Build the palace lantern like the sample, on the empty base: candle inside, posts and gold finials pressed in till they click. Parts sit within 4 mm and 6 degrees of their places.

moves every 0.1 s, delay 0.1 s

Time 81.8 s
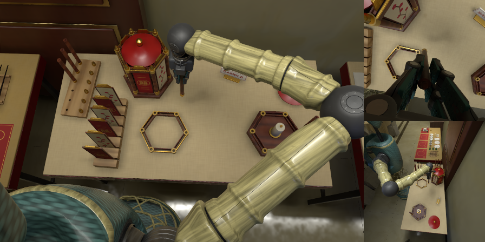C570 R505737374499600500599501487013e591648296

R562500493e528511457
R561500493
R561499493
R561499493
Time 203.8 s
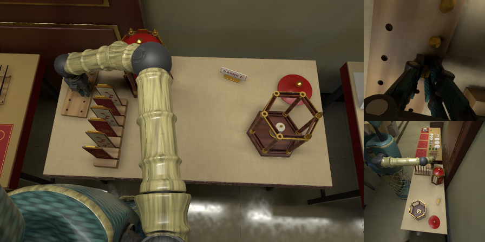C570 R381805394501600500599499487013e474680356

R501466500
R501452499
R504444499
R506439498
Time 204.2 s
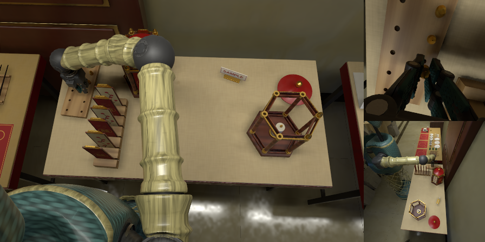C570 R382786394501600501599499487013e479667356

R510439496
R515439496
R520441494
R528445492
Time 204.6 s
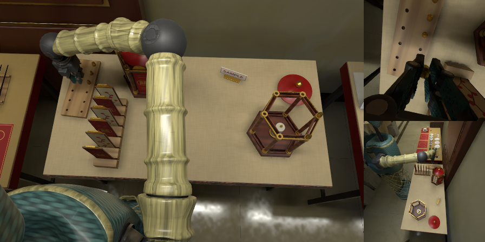C570 R388760392501600501599500487013e489649354

R537452489
R546461487
R553474485
R559487484
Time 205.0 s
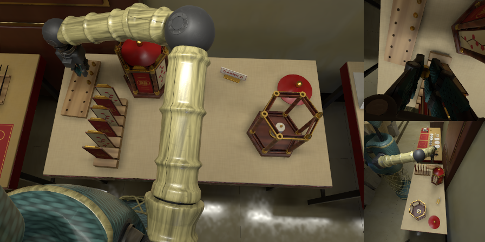C570 R403744387500600501599500487013e509635347

R562496484
R562499486
R562500487
R563500488
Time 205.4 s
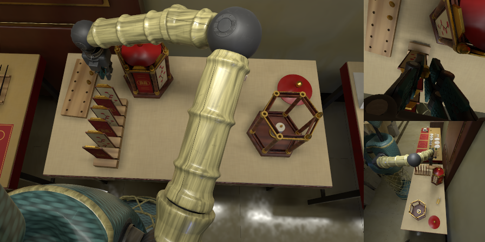C570 R433741380500600501599500487013e533631339

R564500489
R564501490
R563501491
R563500492
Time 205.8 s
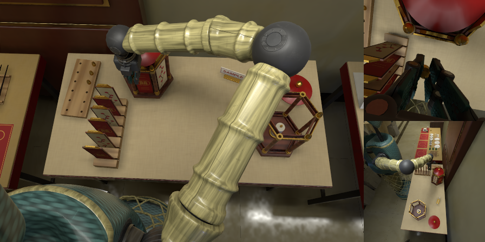C570 R457741376500600501599500487013e555630326

R563500492
R563500492
R563500492
R563500493e541509459
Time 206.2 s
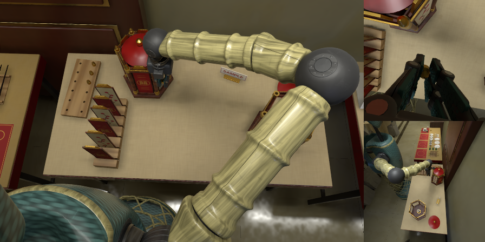C570 R484741373500600500599500487013e575631309

R563499494e539511458
R563500494e535510458
R562500494e532510458
R562500494e529512458
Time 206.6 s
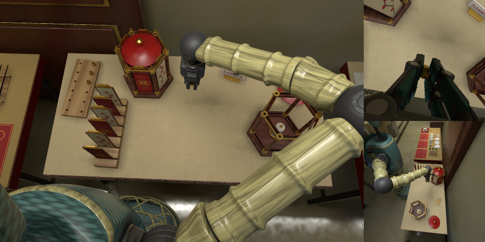C570 R514741370500600500599500487013e591636290

R562499495e527512458
R562499495e523513461
R561499496e520513463
R558499496e517513466
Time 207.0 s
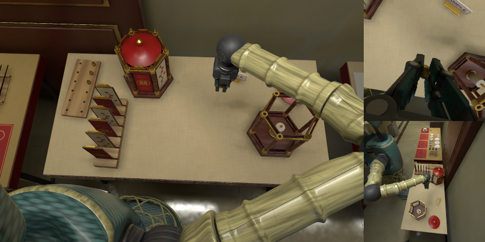C570 R538741368500600500599500487013e602642272

R555500496
R552499497
R550499496
R548499496
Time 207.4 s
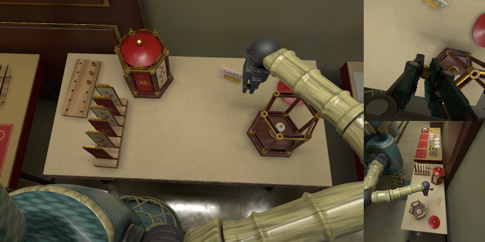C570 R562741366500600500599500487013e607647260

R544500497
R542500498
R539500497
R536500497
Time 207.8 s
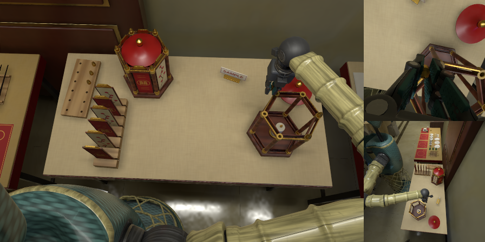C570 R581741365500600500599500487013e610650252

R534500497
R531500498
R528501498500500499500
R525502498
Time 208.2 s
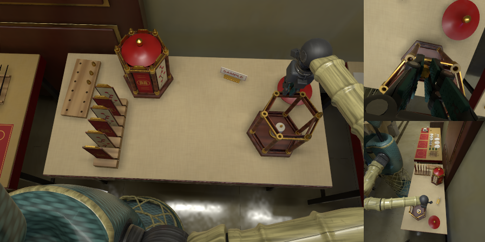C570 R597742364500600500599500487013e611653248

R523502498
R521503498e502507496
R517504499
R514505499
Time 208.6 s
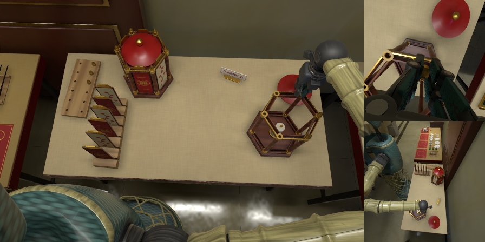C570 R607743363500600500599500487013e612655247

R510506499
R504507499
R500506500
hold
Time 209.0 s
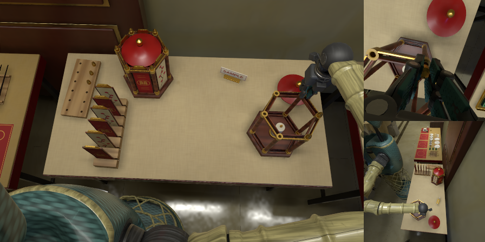C570 R610746363500600500599500487013e612656247

hold
hold
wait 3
R498498500
hold
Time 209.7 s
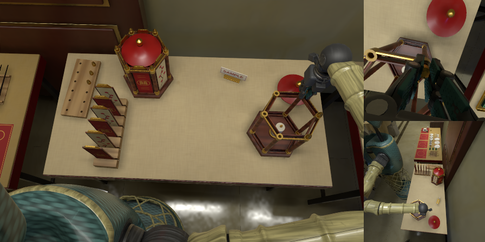C570 R609746363500600500599500487013e612656247

hold
hold
R500500501
R501502501
R501503501
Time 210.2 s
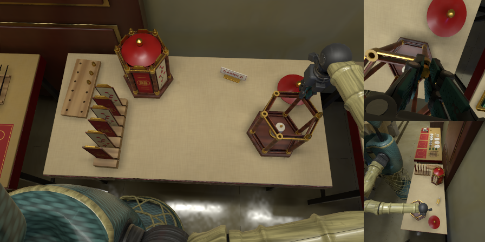C570 R610747363500600500599500487013e612656248

R500504501
R499504500
R499505500
R499505500
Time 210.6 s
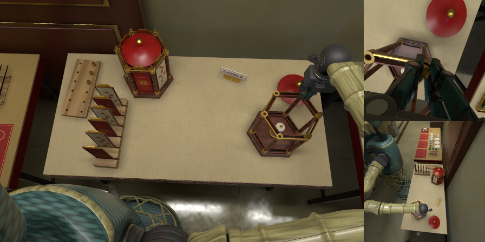C570 R610748364500600500599500487013e612656248

R499504500
R499505500
R499508499
R499510499
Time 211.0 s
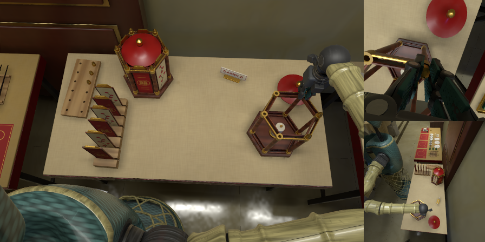C570 R610749364501600500599500487013e612656249

R500512499
R500514500
R499515500
R500501501500500500500
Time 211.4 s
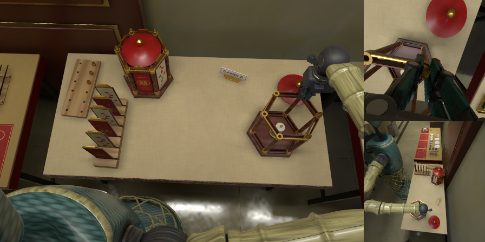C570 R610749364501600501599499487013e612656249

hold
hold
hold
hold
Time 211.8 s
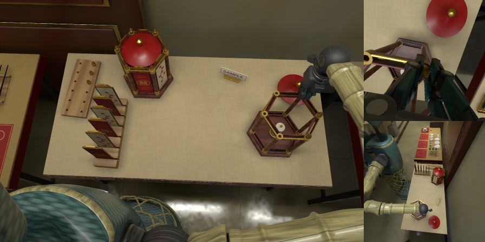C570 R610749364500600500599500487013e612656249

R499501501
R500500500500500500500
hold
R499500501
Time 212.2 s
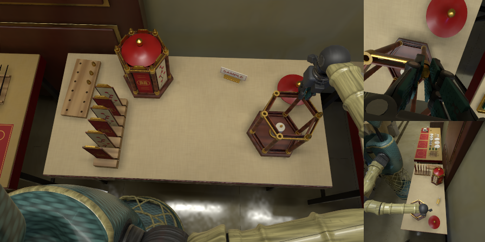C570 R610749364500600500599500487013e612656249

hold
R499500501500500500519
hold
hold
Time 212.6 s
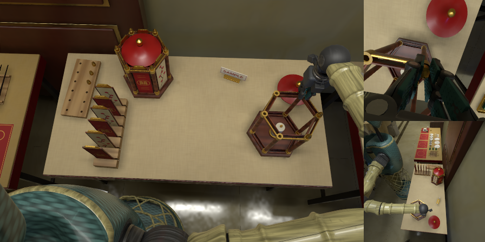C570 R610749364500600500599500487032e612656249

R499500500
hold
R499491499
R497480499
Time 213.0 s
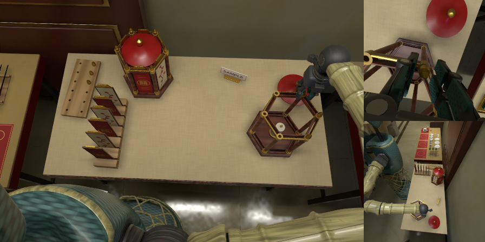C570 R610748364500600500599500487032e612656249

R487473501
R474473503
R457479507
R443487510
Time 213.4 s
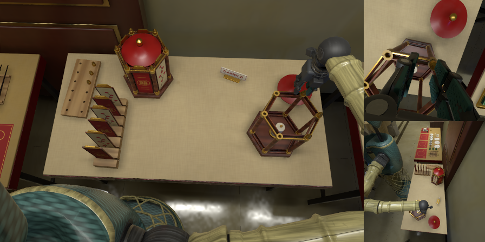C570 R597737366500600500599500487032e611652249

R436493511500500500500
R435496510
R435498510
R436500510e489489530
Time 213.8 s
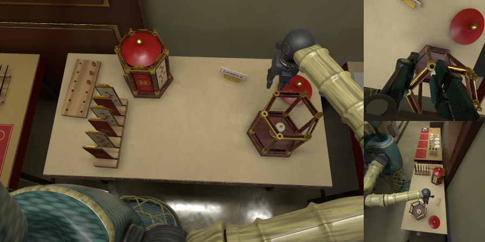C570 R569735370501600500599499487032e607645259

R437501510e487489533
R436501510e484487535
R435500510e482486537
R435500510
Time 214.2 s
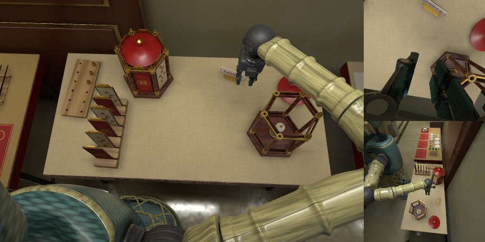C570 R545736373501600500599499487032e600639274

R435500511
R436501511
R436500511
R437500510
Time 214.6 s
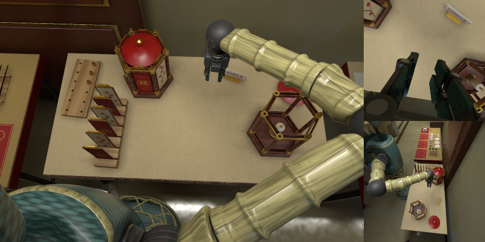C570 R518736378501600500599499487032e588633293

R435499511e467493541
R436500511
R437500511
R437500511
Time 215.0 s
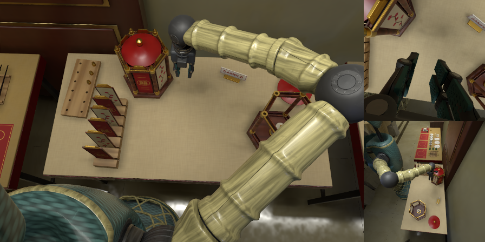C570 R487736383501600500599499487032e572629310

R436500512
R436500512500500501500
R436500512
R437500512
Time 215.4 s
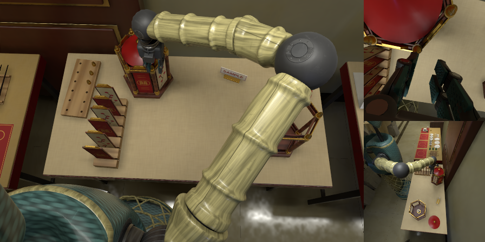C570 R459736388501600500599499487032e552627326

R437500512e453504530
R437499513
R437500513
R438500513
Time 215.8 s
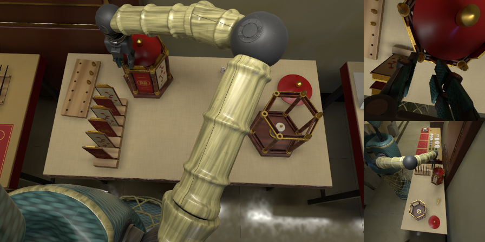C570 R435736393501600499599499486032e530629339

R437500514
R438501515
R439507516
R442516516
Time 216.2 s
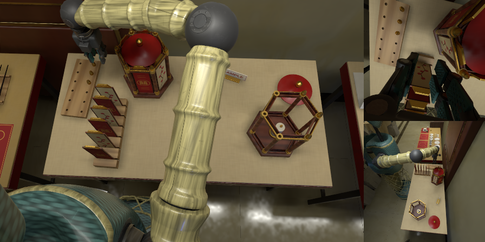C570 R405738400501600499599499487032e506633347

R449530514
R456541513
R467551510
R476558508
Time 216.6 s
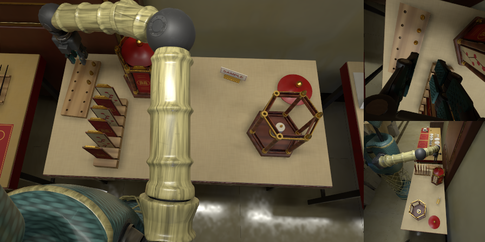C570 R387757405501600499599499486032e485648353

R484561506
R489563504
R494561502
R498557501
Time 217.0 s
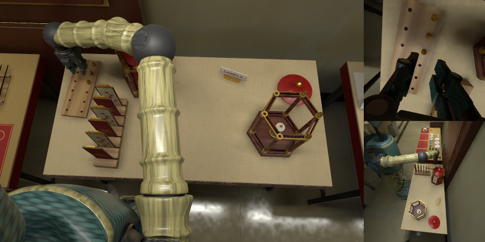C570 R382783406501600499599499486032e475666356

R501544502
R502531501
R501516500
hold
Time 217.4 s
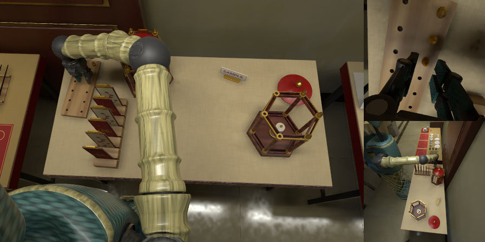C570 R382795406501600500599499487032e473676356

hold
R501500500
hold
R501500500
R502501500
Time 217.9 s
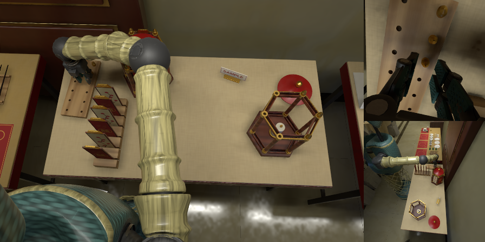C570 R382795406501600500599499487032e473676356

hold
hold
hold
R500507500
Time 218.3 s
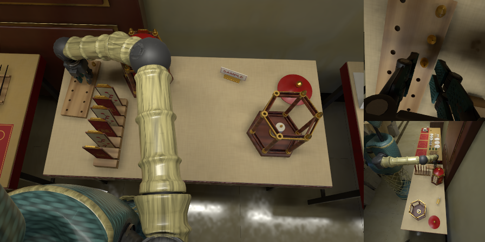C570 R383795406501600500599499487032e473676356

R501514500
R500518500
R500518500
R500515499
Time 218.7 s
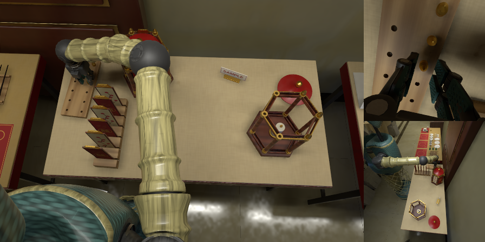C570 R383802406501600500599499487032e472681356

R500510500
R500505500
hold
hold
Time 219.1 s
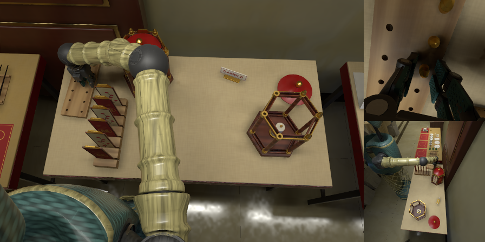C570 R383805406501600500599499487032e471683356

hold
hold
hold
R500499499
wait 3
R500500500500500500468
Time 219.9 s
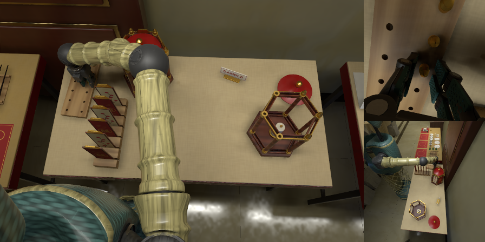C570 R383805406501600500599499487032e471683356

hold
hold
hold
R500493500
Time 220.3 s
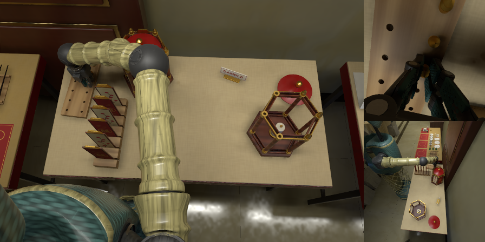C570 R383805406501600500599499487013e471683356

R500481500
R500466499
R501451499
R503442498
